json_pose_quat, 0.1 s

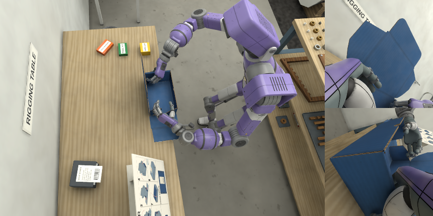R 554 -111 890, 66 -5 -75, 2 100 -5, 21, tips 16 31 123, 21 69 125, 4 65 125, -13 63 122. L 501 86 946, -1 -99 -11, -95 5 -30, 55, tips 17 -13 124, 21 -83 125, 4 -83 125, -11 -86 122. Base. Camera 647 597 2108, -10 -38 -92, -99 12 6
{"right": {"position": [0.554, -0.111, 0.890], "rotation": [0.356, -0.001, 0.934, -0.029], "gripper": 0.021, "thumb": [0.016, 0.031, 0.123], "index": [0.021, 0.069, 0.125], "middle": [0.004, 0.065, 0.125], "ring": [-0.013, 0.063, 0.122]}, "left": {"position": [0.501, 0.086, 0.946], "rotation": [0.396, 0.437, -0.605, 0.535], "gripper": 0.055, "thumb": [0.017, -0.013, 0.124], "index": [0.021, -0.083, 0.125], "middle": [0.004, -0.083, 0.125], "ring": [-0.011, -0.086, 0.122]}, "base": [0.000, 0.000, 0.000]}

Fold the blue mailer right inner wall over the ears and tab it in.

{"right": {"position": [0.555, -0.112, 0.888], "rotation": [0.354, -0.001, 0.935, -0.030], "gripper": 0.006, "thumb": [0.017, 0.046, 0.118], "index": [0.021, 0.057, 0.122], "middle": [0.004, 0.058, 0.123], "ring": [-0.013, 0.061, 0.122]}, "left": {"position": [0.502, 0.085, 0.941], "rotation": [0.402, 0.439, -0.599, 0.535], "gripper": 0.057, "thumb": [0.015, -0.011, 0.124], "middle": [0.005, -0.083, 0.125], "ring": [-0.012, -0.085, 0.122]}}
